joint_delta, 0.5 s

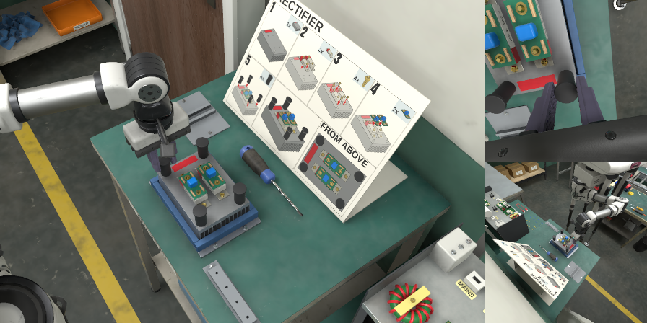R joints -110 102 81 116 75 93 70, 513 329 101, 0 0 -100, -98 -21 0, 25. Torso joints 598. Base. Camera 429 -288 906, 23 55 -80, 93 -38 0

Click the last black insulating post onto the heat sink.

R499498504503504497499492 B500500500
